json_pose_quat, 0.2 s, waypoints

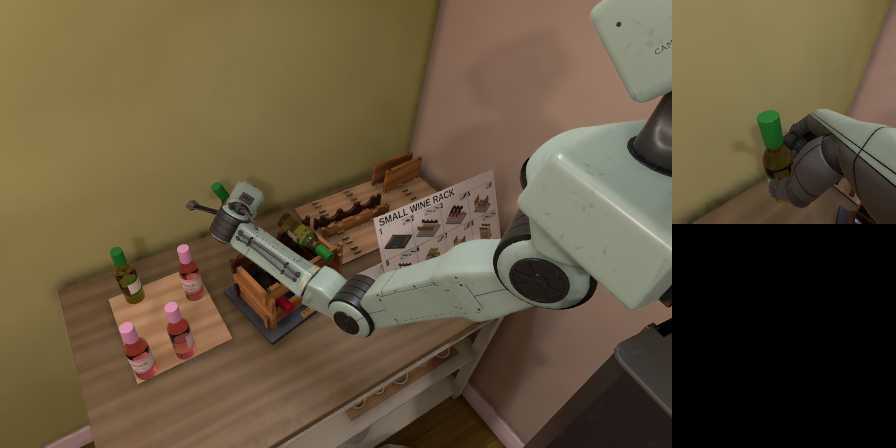R 790 255 162, 53 9 -84, 61 -73 30, 39, tips 19 28 148, 30 86 150, 8 85 149, -13 52 68. Base. Camera -141 429 1012, 63 -34 -70, -42 -91 6
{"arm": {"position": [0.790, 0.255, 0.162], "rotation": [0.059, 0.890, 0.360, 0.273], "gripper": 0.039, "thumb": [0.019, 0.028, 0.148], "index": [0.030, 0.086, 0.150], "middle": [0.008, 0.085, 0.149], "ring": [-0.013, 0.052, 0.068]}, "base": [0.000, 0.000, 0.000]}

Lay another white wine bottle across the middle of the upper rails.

{"arm": {"position": [0.779, 0.252, 0.171], "rotation": [0.089, 0.866, 0.424, 0.248], "gripper": 0.024, "thumb": [0.023, 0.060, 0.138], "index": [0.029, 0.069, 0.146], "middle": [0.008, 0.070, 0.144]}}
